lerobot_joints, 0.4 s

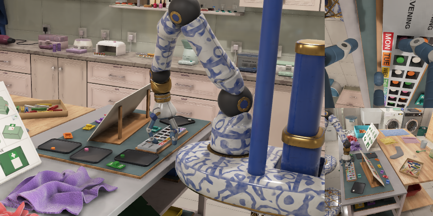R joints -47 30 -66 138 35 41 -17, 323 -71 42, -13 -6 -99, 86 -50 -9, 70, tips 0 -43 145, 36 20 145, -38 22 146. Torso joints 483. Base. Camera -312 1440 608, 39 -88 -26, -91 -41 4
{"j1.pos": -47.4, "j2.pos": 30.4, "j3.pos": -66.3, "j4.pos": 138.0, "j5.pos": 35.1, "j6.pos": 41.3, "j7.pos": -16.5, "grip.pos": 49, "thumb_x.pos": 0.0, "thumb_y.pos": -43.5, "thumb_z.pos": 145.1, "index_x.pos": 36.0, "index_y.pos": 20.4, "index_z.pos": 144.9, "middle_x.pos": -37.7, "middle_y.pos": 21.7, "middle_z.pos": 145.7, "t1.pos": 483.4, "forward.pos": 0.0, "left.pos": 0.0, "turn_left.pos": 0.0}

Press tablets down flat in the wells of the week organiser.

{"j1.pos": -47.6, "j2.pos": 30.3, "j3.pos": -66.1, "j4.pos": 138.4, "j5.pos": 35.3, "j6.pos": 40.9, "j7.pos": -16.5, "grip.pos": 50, "thumb_x.pos": 0.0, "thumb_y.pos": -43.3, "thumb_z.pos": 145.1, "index_x.pos": 37.9, "index_y.pos": 22.3, "index_z.pos": 145.7, "middle_x.pos": -37.9, "middle_y.pos": 22.2, "middle_z.pos": 145.8, "t1.pos": 483.2, "forward.pos": -0.1, "left.pos": 0.0, "turn_left.pos": 0.0}
